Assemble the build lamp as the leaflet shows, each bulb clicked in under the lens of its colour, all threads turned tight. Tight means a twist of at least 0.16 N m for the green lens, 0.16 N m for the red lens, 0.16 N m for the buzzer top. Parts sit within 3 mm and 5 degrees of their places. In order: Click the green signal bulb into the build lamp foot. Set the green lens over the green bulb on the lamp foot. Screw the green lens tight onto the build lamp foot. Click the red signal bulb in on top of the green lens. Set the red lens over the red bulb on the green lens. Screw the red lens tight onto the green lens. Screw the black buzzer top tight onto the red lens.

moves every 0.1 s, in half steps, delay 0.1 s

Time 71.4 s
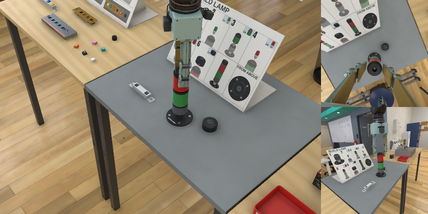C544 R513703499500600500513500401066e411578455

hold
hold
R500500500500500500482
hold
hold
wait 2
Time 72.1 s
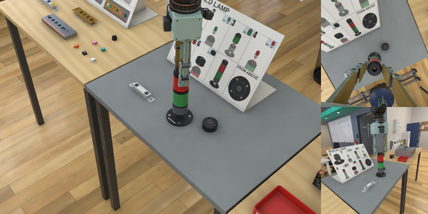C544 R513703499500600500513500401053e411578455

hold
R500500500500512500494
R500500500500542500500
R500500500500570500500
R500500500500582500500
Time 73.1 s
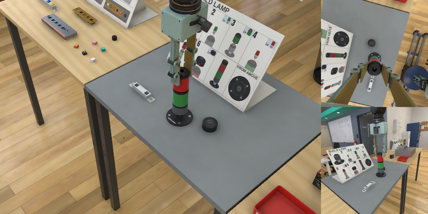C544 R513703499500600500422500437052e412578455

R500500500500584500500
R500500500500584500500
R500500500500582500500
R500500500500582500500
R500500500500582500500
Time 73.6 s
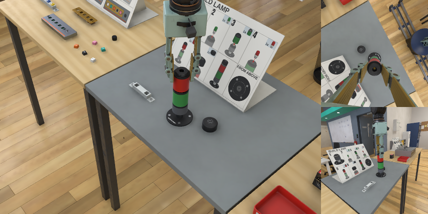C544 R513703499500600500400500508052e412578455

R500500500500582500500
R500500500500582500500
R500500500500582500500
R500500500500584500500
R500500500500582500500
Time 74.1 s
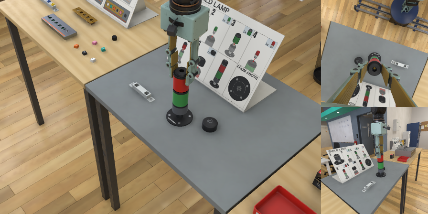C544 R513703499500600500433500574052e412578455

R500500500500582500500
R500500500500582500500
R500500500500582500500
R500500500500584500500
R500500500500584500500
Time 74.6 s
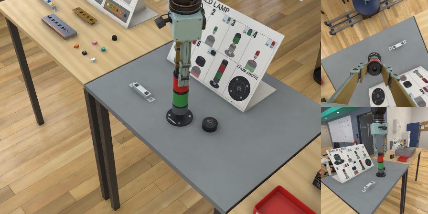C544 R513703499500600500501500600052e411578455

R500500500500584500500
R500500500500582500500
R500500500500582500500
R500500500500582500500
R500500500500584500500
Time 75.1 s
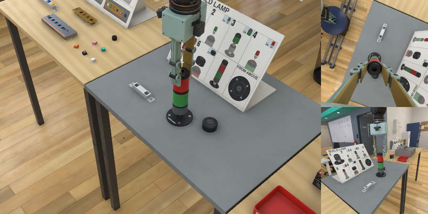C544 R513703499500600500564500577052e411578455

R500500500500582500500
R500500500500582500500
R500500500500582500500
R500500500500584500500
R500500500500582500500
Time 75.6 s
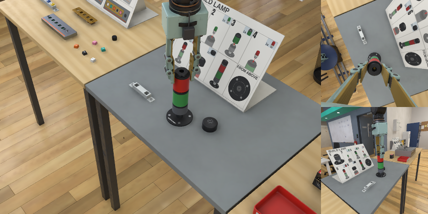C544 R513703499500600500600500505052e411578455

R500500500500582500500
R500500500500582500500
R500500500500584500500
R500500500500584500500
R500500500500570500500
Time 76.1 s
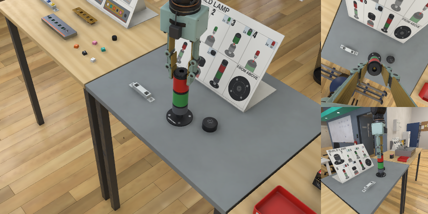C544 R513703499500600500577500436052e412578455

R500500500500540500500
hold
hold
R500500500500500500514
hold
hold
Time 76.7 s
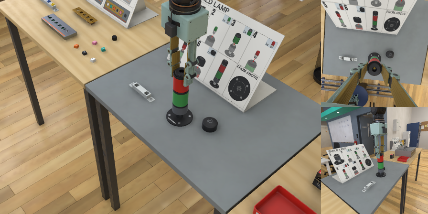C544 R513703499500600500564500423052e412578455

hold
R500500500500496500500
R500500500500470500500
R500500500500438500500
R500500500500420500500
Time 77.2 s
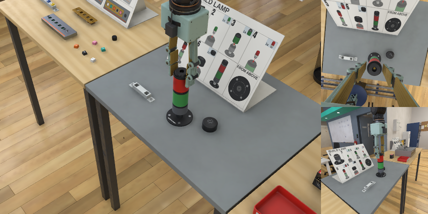C544 R513703499500600500574500433066e412578455

R500500500500416500500
R500500500500414500500
R500500500500414500500
R500500500500414500500
R500500500500414500500
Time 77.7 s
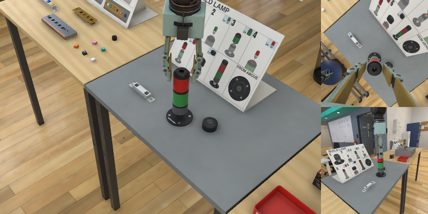C544 R513703499500600500600500503066e411578455

R500500500500414500500
R500500500500414500500
R500500500500414500500
R500500500500414500500
R500500500500416500500
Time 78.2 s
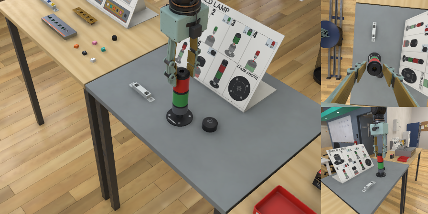C544 R513703499500600500568500573066e411578455

R500500500500416500500
R500500500500414500500
R500500500500414500500
R500500500498414500500
R500500500498416500500
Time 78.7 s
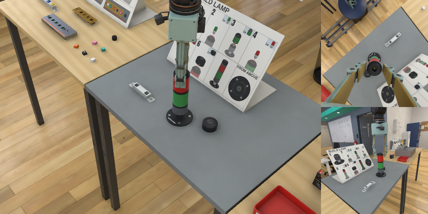C544 R513703499500600500497500600066e411578455

R500500500500416500500
R500500500500414500500
R500500500500414500500
R500500500500414500500
R500500500500414500500
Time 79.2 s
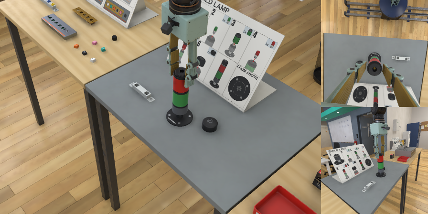C544 R513703499500600500434500575066e411578455

R500500500500416500500
R500500500500416500500
R500500500500416500500
R500500500500442500500
R500500500500476500500
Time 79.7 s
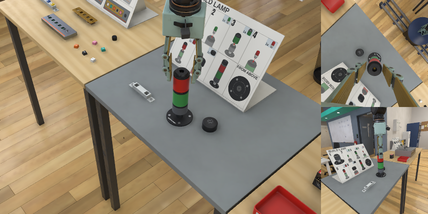C544 R513703499500600500400500501066e412578455

hold
hold
R500500500500502500482
hold
hold
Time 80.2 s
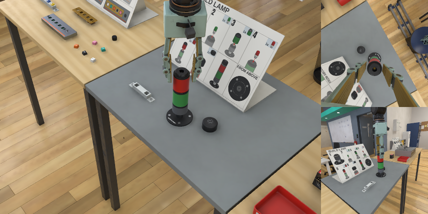C544 R513703499500600500400500496062e412578455

hold
R500500500500502500500
R500500500500526500500
R500500500500556500494
R500500500500574500500
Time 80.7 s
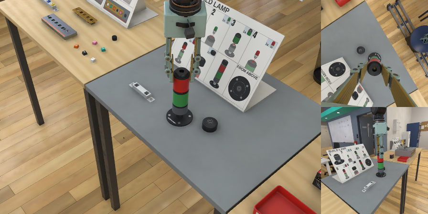C544 R513703499500600500400500509053e412578455

R500502500500580500500
R500502500500580500500
R500500500500578500500
R500502500500578500500
R500502500500580500500
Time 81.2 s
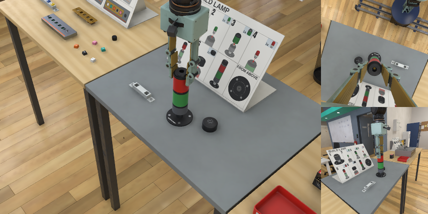C544 R513703499500600500425500567053e412578455

R502502500500580500500
R500502500500580500500
R500500500500578500500
R500500500500578500500
R502502500500580500500
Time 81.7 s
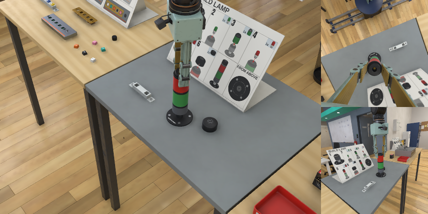C544 R513703499500600500488500599053e411578455

R500502500500580500500
R500502500500580500500
R500500500500578500500
R500500500500578500500
R500500500500580500500
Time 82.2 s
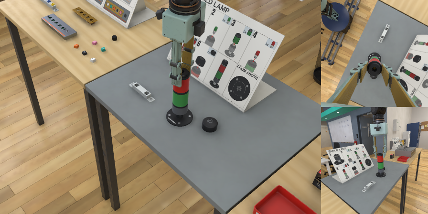C544 R513704499500600500557500582053e412578455

R500500500500580500500
R500502500500578500500
R500502500500578500500
R500500500500580500500
R500502500500580500500
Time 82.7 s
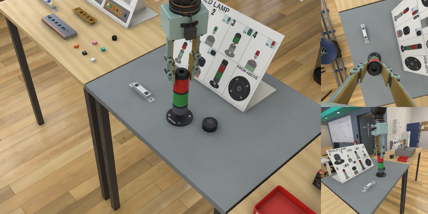C544 R513704499500600500597500525053e412578455

R500502500500578500500
R500502500500574500500
R500502500500566500500
R500500500500558500500
R500500500500554500500
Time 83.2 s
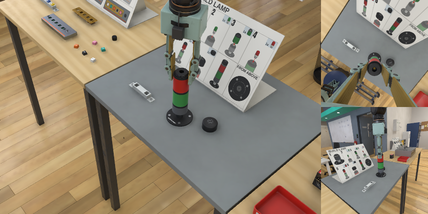C544 R513704499500600500589500454053e412578455

R500500500500546500500
R500500500500538500500
R500500498500532500500
R500500498500528500500
R500502498500518500500
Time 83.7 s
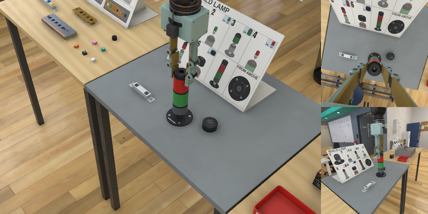C544 R513704500500600500568500427053e412578455

R500500500
hold
hold
R500500500500504500513
hold
hold
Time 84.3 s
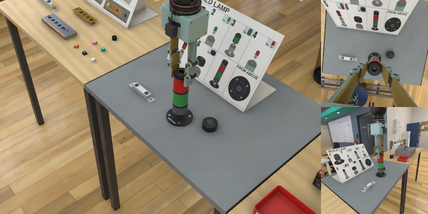C544 R513704499500600500565500424054e412578455

hold
hold
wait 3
R500488500500500500508
R500472500500498500500
R502450498500490500500
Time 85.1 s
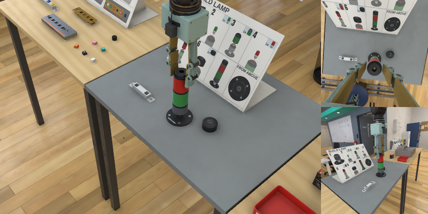C544 R513702499500600500564500423066e411577455

R506438499500478500500
R511438494500456500500
R520448491500438500500
R529464485498424502500
R536480482498420502500
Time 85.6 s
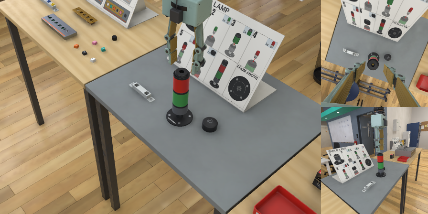C544 R516688498500600500587500450074e411576453

R542496481500418500500
R542506479500418500500
R540522481500418500500
R538532482500418500500
R533536484500418498500
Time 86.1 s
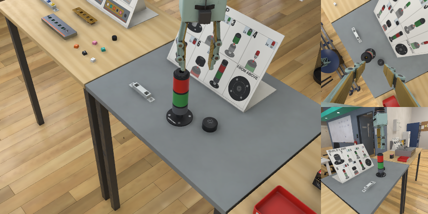C544 R526689493499600500597501523074e419584452

R529540485500420498500
R524542488500420498500
R522546490500418498500
R518548491500418498500
R516546491498420498500
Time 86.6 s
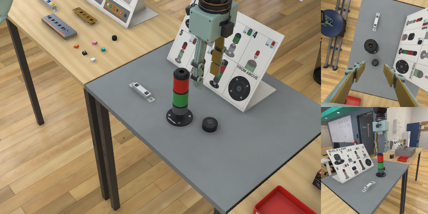C544 R533698490499600500562500578074e424590451

R516550493498420498500
R513550494500418498500
R511548494500418498500
R511550494500418498500
R509550497500420500500
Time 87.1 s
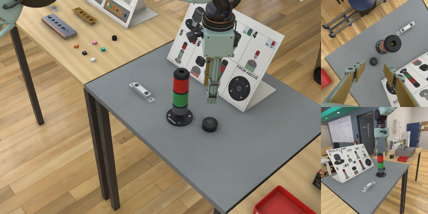C544 R536712488500600500486500599074e430597451

R509548496500420500500
R507550497500418498500
R505552497500420498500
R504548499500422498500
R504544499500428500500
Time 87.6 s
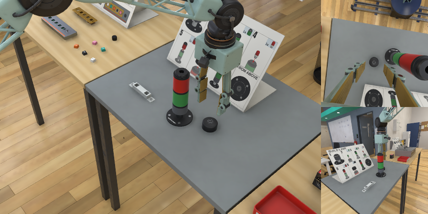C544 R538724488500600500428500569074e433601452

R502534498500444500500
R502522498500464498500
R500510500500484498500
hold
hold
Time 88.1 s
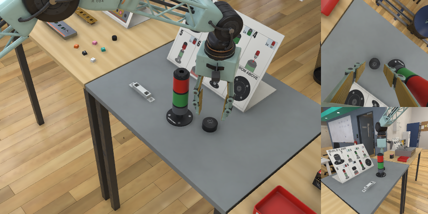C544 R539732487500600500405500532074e435604452

hold
R500516500
R500532500
R500554500
R500560500
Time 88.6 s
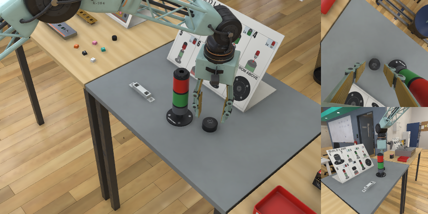C544 R539736487500600500405500532074e435605452

R500552500
R500532500
R500510500
hold
hold
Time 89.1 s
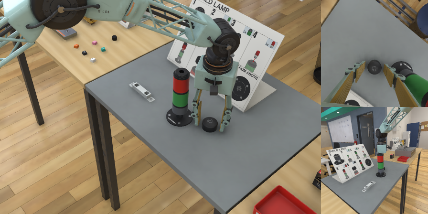C544 R539745487500600500405500532074e438610453

hold
R500500500500500500470
hold
hold
hold
hold
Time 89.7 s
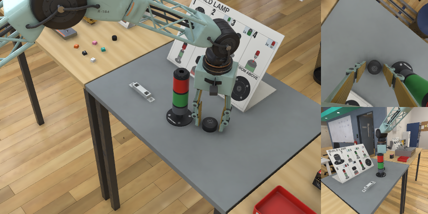C544 R539745487500600500405500532057e438610453

hold
hold
hold
R504488499500498500500
R508472499500492500500
R509444497500478500500
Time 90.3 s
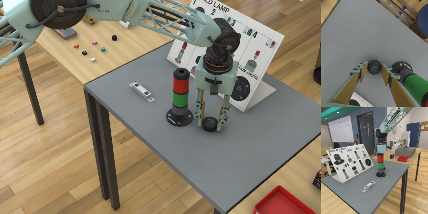C544 R539743487500600500405500530052e438609453

R506422499500460500500
R498402502500440500500
R489398504500428500500
R482396509500422502500
R478396510498420502500
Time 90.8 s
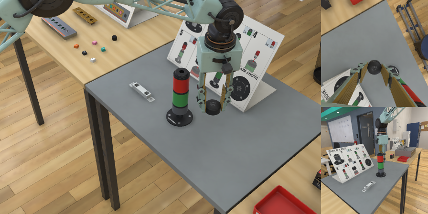C544 R538719488501600501403501477052e431598451

R473398513498420502500
R467398514498420502500
R460404519500420502500
R451412524499420504500
R440426528500420502500
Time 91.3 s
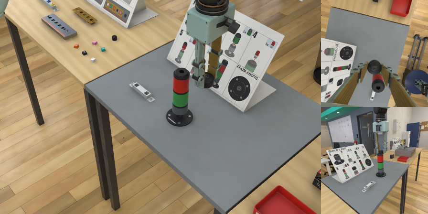C544 R529694492501600500443501418052e419584451

R433444533498424502500
R434476531498430502500
R442500528499440504500
R462516520499458504500
R478516510501476504500
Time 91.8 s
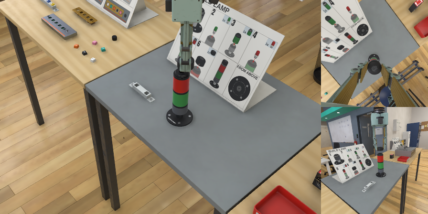C544 R515688499502600500495500400052e409575453

R493510503502490502500
hold
R500500500
R500500500500500500500
R500502500
R500506502
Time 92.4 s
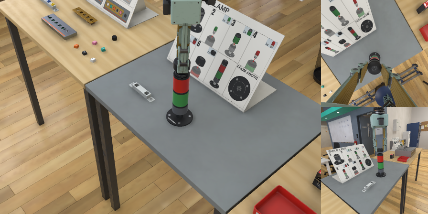C544 R513689499500600500502500400052e408574453

R500512502
R500518502498500502500
R502520500
R502520502
R500514500
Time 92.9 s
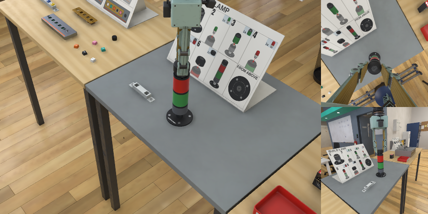C544 R513693500499600499502499400052e410576455

R500508500
R500504502
hold
hold
hold
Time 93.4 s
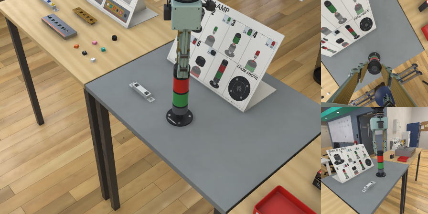C544 R513694500500600499502499400052e410576454

hold
R500506502500518500500
R500506502500552500500
R500506502502578500500
R500506502502586500500
R500506502500586500500
